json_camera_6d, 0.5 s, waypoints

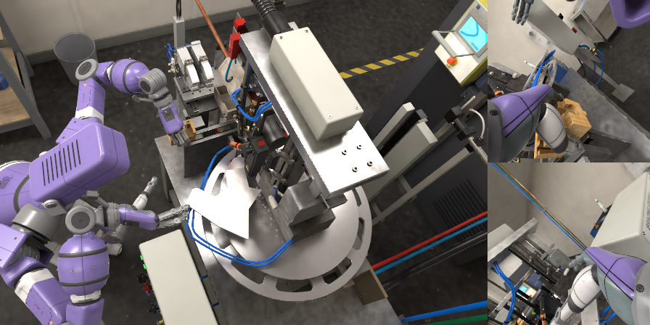R -195 85 1034, 61 -57 56, 76 63 -19, 96, tips 15 -12 123, 21 106 124, 4 106 125, -13 107 122. L -235 -95 1415, 21 41 89, -36 -81 46, 52, tips 15 -11 124, 21 -78 125, 4 -79 125, -13 -79 121. Camera 1573, 13 -45 -88
{"right": {"position": [-0.195, 0.085, 1.034], "rotation": [0.244, -0.537, -0.807, 0.757, 0.626, -0.188], "gripper": 0.096, "thumb": [0.015, -0.012, 0.123], "index": [0.021, 0.106, 0.124], "middle": [0.004, 0.106, 0.125], "ring": [-0.013, 0.107, 0.122]}, "left": {"position": [-0.235, -0.095, 1.415], "rotation": [-0.911, 0.412, 0.022, -0.357, -0.814, 0.459], "gripper": 0.052, "thumb": [0.015, -0.011, 0.124], "index": [0.021, -0.078, 0.125], "middle": [0.004, -0.079, 0.125], "ring": [-0.013, -0.079, 0.121]}}

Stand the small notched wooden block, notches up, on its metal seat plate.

{"right": {"position": [-0.195, 0.085, 1.034], "rotation": [0.244, -0.538, -0.807, 0.757, 0.626, -0.188], "gripper": 0.096, "thumb": [0.015, -0.012, 0.123], "index": [0.021, 0.106, 0.124], "middle": [0.004, 0.106, 0.125], "ring": [-0.013, 0.107, 0.122]}, "left": {"position": [-0.226, -0.141, 1.454], "rotation": [-0.852, 0.524, 0.011, -0.482, -0.791, 0.378], "gripper": 0.038, "thumb": [0.014, -0.027, 0.122], "index": [0.021, -0.070, 0.124], "middle": [0.004, -0.075, 0.124], "ring": [-0.013, -0.077, 0.121]}}
